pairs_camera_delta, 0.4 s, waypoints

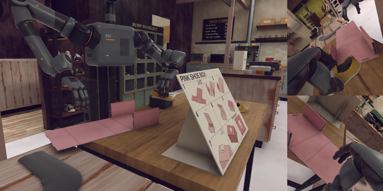R -291 44 884, 1 99 16, 72 11 -69, 70, tips 16 3 124, 28 90 125, 6 90 124, -16 90 121. L 106 -10 1021, -7 99 14, 56 -8 83, 32, tips 17 -20 124, 25 -67 125, 6 -69 125, -14 -65 121. Base. Camera 1119, 1 -98 -20

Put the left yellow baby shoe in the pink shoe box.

R: position x=+0 y=+0 z=+0 thumb thumb_x=+0 thumb_y=+0 thumb_z=+0 index index_x=+0 index_y=+0 index_z=+0 middle middle_x=+0 middle_y=+1 middle_z=+0 ring ring_x=+0 ring_y=+0 ring_z=+0 | L: position x=-133 y=+17 z=-68 rotation rx=-0.6 ry=+15.5 rz=+3.8 grip=-15 thumb thumb_x=+1 thumb_y=-17 thumb_z=-4 index index_x=-1 index_y=+9 index_z=-2 middle middle_x=+0 middle_y=+5 middle_z=-1 ring ring_x=+1 ring_y=+1 ring_z=+0 | base forward=+0 left=+0 turn_left=+0.0
